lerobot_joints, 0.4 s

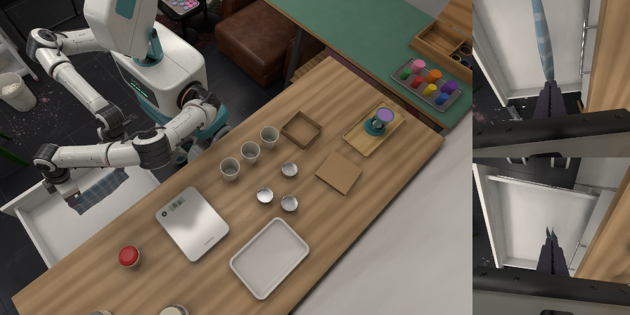R joints 125 -9 -102 91 -70 76 -81, 377 115 952, 26 -2 -97, 6 100 0, 2. L joints 123 19 -122 84 -68 67 -128, 568 104 953, 26 -1 -97, 6 100 0, 2. Torso joints 282. Base. Camera 426 719 1932, -34 -29 -90, -68 73 1
{"right_j1.pos": 124.7, "right_j2.pos": -9.3, "right_j3.pos": -102.4, "right_j4.pos": 91.3, "right_j5.pos": -70.1, "right_j6.pos": 75.9, "right_j7.pos": -80.9, "right_grip.pos": 2, "left_j1.pos": 123.2, "left_j2.pos": 19.1, "left_j3.pos": -121.8, "left_j4.pos": 83.6, "left_j5.pos": -67.9, "left_j6.pos": 67.4, "left_j7.pos": -128.0, "left_grip.pos": 2, "t1.pos": 281.7, "forward.pos": 0.0, "left.pos": 0.0, "turn_left.pos": 0.0}

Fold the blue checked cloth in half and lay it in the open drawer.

{"right_j1.pos": 117.2, "right_j2.pos": -13.1, "right_j3.pos": -112.6, "right_j4.pos": 93.4, "right_j5.pos": -78.2, "right_j6.pos": 65.2, "right_j7.pos": -74.3, "right_grip.pos": 1, "left_j1.pos": 114.3, "left_j2.pos": 17.5, "left_j3.pos": -126.6, "left_j4.pos": 85.0, "left_j5.pos": -75.8, "left_j6.pos": 56.9, "left_j7.pos": -123.7, "left_grip.pos": 0, "t1.pos": 280.3, "forward.pos": -0.2, "left.pos": -0.1, "turn_left.pos": 0.0}
